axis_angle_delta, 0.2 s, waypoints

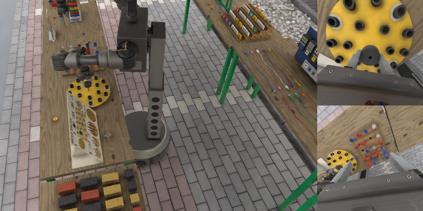R 566 -283 1217, 0 0 -100, 0 -100 0, 110. L 390 73 915, 0 0 -100, -77 -64 0, 51. Base. Camera -73 1506 2343, -3 -66 -75, -100 0 4

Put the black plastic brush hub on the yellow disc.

right position: 0.1 0.1 0.1
left position: 0.0 0.2 -1.2; rotation: -0.03 0.12 0.99 0.6; gripper: 3.8
base: 0.0 0.0 0.0
